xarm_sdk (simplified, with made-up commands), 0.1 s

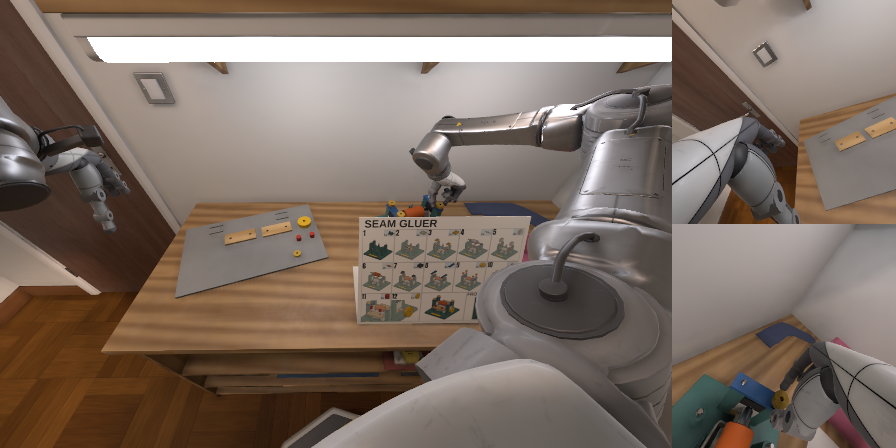R 478 -655 147, 0 1 -100, -29 -96 -1, 17, tips 15 28 133, 18 74 135, 7 49 68, -11 47 60. L 634 150 361, 0 0 -100, -100 0 0, 104, tips 9 10 133, 25 -112 135, 6 -113 135, -11 -113 131. Base. Head -30 44. Camera 126 -43 649, 62 -36 -70, -50 -86 0
right.set_servo_cartesian([478.0, -655.0, 147.4, -179.7, 0.2, -16.9])
right.set_gripper_position(137)
right.move_thumb(15.0, 28.4, 133.4)
right.move_index(17.5, 73.6, 134.7)
right.move_middle(6.9, 49.0, 67.7)
right.move_ring(-10.8, 47.1, 60.2)
left.set_servo_cartesian([634.4, 150.1, 361.2, 179.8, 0.1, -89.9])
left.set_gripper_position(850)
left.move_thumb(8.8, 10.0, 133.1)
left.move_index(24.9, -112.4, 134.9)
left.move_middle(6.5, -112.6, 135.3)
left.move_ring(-11.3, -113.2, 131.3)
base.move(0.0, 0.0, 0.0)
head.move(-30.1, 44.3)

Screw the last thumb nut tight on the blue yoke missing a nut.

right.set_servo_cartesian([478.0, -655.2, 147.4, -179.7, 0.2, -16.9])
right.set_gripper_position(141)
right.move_thumb(15.0, 26.9, 133.5)
right.move_index(16.5, 73.6, 135.7)
right.move_middle(6.9, 48.0, 73.7)
right.move_ring(-10.8, 45.1, 65.2)
left.set_servo_cartesian([634.7, 150.1, 361.1, 179.9, 0.0, -90.0])
